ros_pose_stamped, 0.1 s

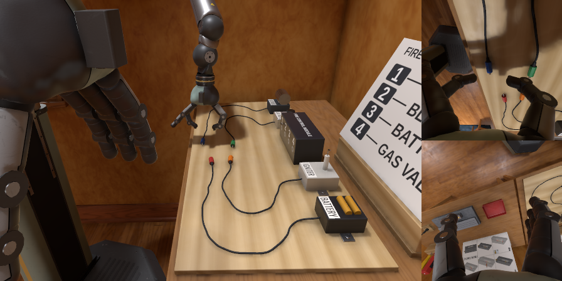R 497 -407 315, 0 0 -100, 0 100 0, 126, tips 0 -75 145, 23 74 147, 0 74 147, -23 74 147. L 390 269 53, -2 -10 -99, 100 3 -3, 49, tips 0 34 130, 23 -102 129, 0 -33 132, -23 -102 129. Base. Camera 652 -559 452, -25 85 -46, 96 27 -3
right_pose: {position: {x: 0.4974, y: -0.4071, z: 0.3152}, orientation: {x: 0.000, y: -1.000, z: -0.001, w: 0.001}}
right_gripper: {position: 0.1261}
right_thumb: {thumb_x: 0.0000, thumb_y: -0.0753, thumb_z: 0.1451}
right_index: {index_x: 0.0230, index_y: 0.0736, index_z: 0.1467}
right_middle: {middle_x: 0.0000, middle_y: 0.0736, middle_z: 0.1467}
right_ring: {ring_x: -0.0230, ring_y: 0.0736, ring_z: 0.1467}
left_pose: {position: {x: 0.3900, y: 0.2688, z: 0.0529}, orientation: {x: 0.694, y: 0.718, z: -0.044, w: 0.027}}
left_gripper: {position: 0.0493}
left_thumb: {thumb_x: 0.0000, thumb_y: 0.0341, thumb_z: 0.1303}
left_index: {index_x: 0.0230, index_y: -0.1024, index_z: 0.1293}
left_middle: {middle_x: 0.0000, middle_y: -0.0329, middle_z: 0.1322}
left_ring: {ring_x: -0.0230, ring_y: -0.1024, ring_z: 0.1293}
base: {forward: 0.0000, left: 0.0000, turn_left: 0.000}

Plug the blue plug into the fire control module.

right_pose: {position: {x: 0.4970, y: -0.4070, z: 0.3154}, orientation: {x: 0.000, y: -1.000, z: -0.001, w: 0.001}}
left_pose: {position: {x: 0.3900, y: 0.2675, z: 0.0423}, orientation: {x: 0.694, y: 0.718, z: -0.043, w: 0.028}}
left_gripper: {position: 0.0495}
left_thumb: {thumb_x: 0.0000, thumb_y: 0.0342, thumb_z: 0.1303}
left_index: {index_x: 0.0230, index_y: -0.1023, index_z: 0.1294}
left_middle: {middle_x: 0.0000, middle_y: -0.0326, middle_z: 0.1323}
left_ring: {ring_x: -0.0230, ring_y: -0.1023, ring_z: 0.1294}
